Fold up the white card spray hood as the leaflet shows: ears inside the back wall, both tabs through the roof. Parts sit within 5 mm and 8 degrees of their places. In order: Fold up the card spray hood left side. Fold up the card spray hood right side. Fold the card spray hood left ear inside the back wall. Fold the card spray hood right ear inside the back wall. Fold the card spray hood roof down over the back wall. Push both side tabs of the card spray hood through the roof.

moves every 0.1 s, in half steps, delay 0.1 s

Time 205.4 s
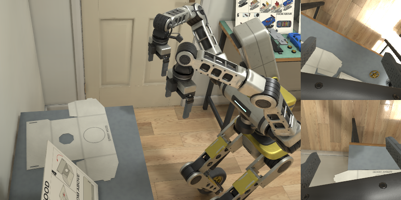C541 R525714549500600499545500411110e566676607 L539697468500600500546500411110e606666456

hold
R500496500 L500496500
R500484500e500484500 L500484500e500484500
R500470500e500468500 L500470500e501468498
R500458500e500460500 L500458500e500460500
R500450500e501456498 L500450500e496462505
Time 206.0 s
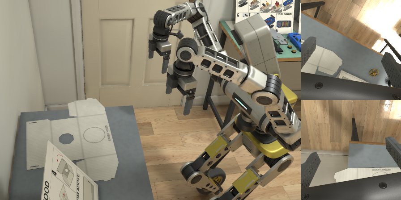C541 R525709549500600499545500411110e566672607 L539692469500600500546500411110e606662456

R500452500e501456498 L500452500e496462505
R500458500e500460500 L500458500e499460502
R500462500e500460500 L500462500e501460498
R500460500e500460500 L500460500e500460500
R500460500e500460500 L500460500e500460500
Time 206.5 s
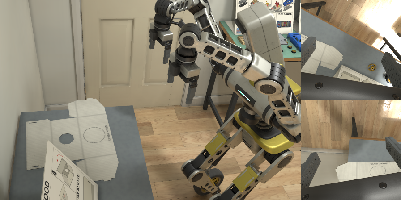C541 R525697550500600500545500411110e567660606 L539680468500600500546500411110e606651456

R500460500e500460500 L500460500e500460500
R500462500e500460500 L500462500e500460500
R500462500e500462500 L500462500e500460500
R500470500e499464502 L500470500e502458497
R500484500e498474503 L500482500e505466494
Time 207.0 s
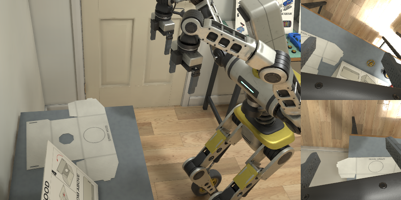C541 R525686549500600499545500411110e567649606 L539669468500600500546500411110e606640456

hold
hold
hold
hold
R500498500
B503500497
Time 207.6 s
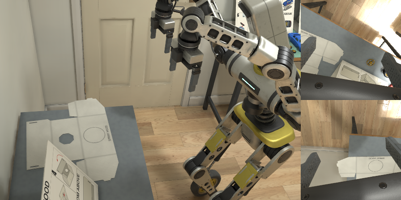C541 R525685549500600500545500411110e566646607 L539667468500600500546500411110e606636455

B513500487
B527499474
R496502499 L493502500 B540499461
R496502502 B550498451
L499502502 B556497444
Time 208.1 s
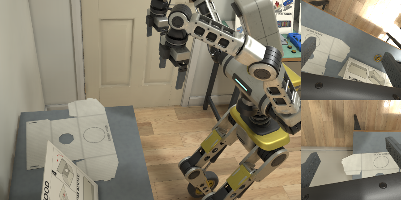C541 R519685553500600499539500408110e564646607 L526667471499600500539500408110e592636454

B559497441
L499500502 B558497442
B554497446
B547498454
B536499464
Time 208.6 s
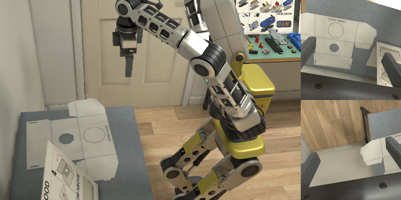C541 R499685567500600499518500402110e555646610 L489668485500600500518500402110e550636454

B523499476
R504498498 B510499489
L504498498
R501498498
hold
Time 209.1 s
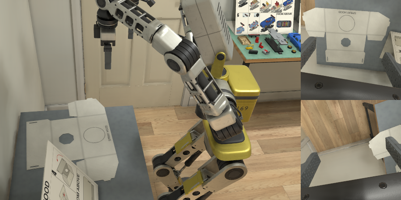C541 R494685573500600499510499400110e552646612 L477668493500600500510500401110e535636456

hold
hold
hold
hold
R500500503500502500500
R498500509499506502500
